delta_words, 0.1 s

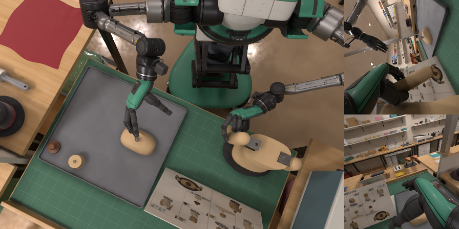R -58 827 145, 41 67 -62, -84 1 -55, 96, tips 15 -12 123, 21 106 124, 4 106 125, -13 107 122, -28 104 102. L 214 984 116, -27 29 -92, 94 28 -18, 30, tips 15 -23 124, 24 -68 125, 6 -69 125, -10 -42 56, -22 -42 51. Base. Camera 1187, 0 98 20, 100 0 0

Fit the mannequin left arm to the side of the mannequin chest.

R right 0t500500500i500500500m500500500r500500500 L down 8 tipnear 1 close 15t504466488i498517495m500516494r500500500l501500501
